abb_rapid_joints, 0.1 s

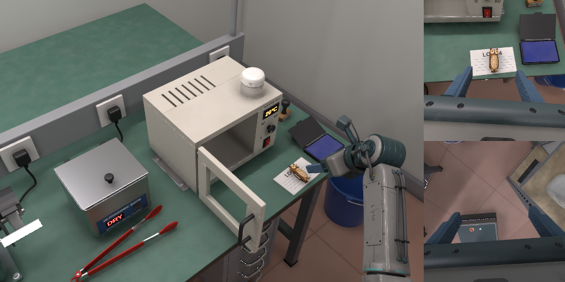R joints 48 0 68 0 -116 0, 725 -240 979, 0 0 -100, 0 -100 0, 110. L joints 9 8 104 -16 -81 36, 601 365 873, 51 39 -77, 60 -80 0, 70. Torso joints 811. Camera -107 588 1652, 69 6 -72, 10 -100 1
T_ROB_R: MoveAbsJ [48.1,0.0,67.5,-0.1,-115.5,0.0], vmax, fine, tool0;
T_ROB_R: g_MoveTo 110.0;
T_ROB_L: MoveAbsJ [8.9,7.5,104.3,-16.1,-80.9,36.1], vmax, fine, tool0;
T_ROB_L: g_MoveTo 69.6;
Set_torso [810.7];

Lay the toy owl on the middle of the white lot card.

T_ROB_R: MoveAbsJ [48.1,0.0,67.6,-0.1,-115.5,0.0], vmax, fine, tool0;
T_ROB_L: MoveAbsJ [9.4,7.4,105.7,-15.2,-84.1,35.4], vmax, fine, tool0;
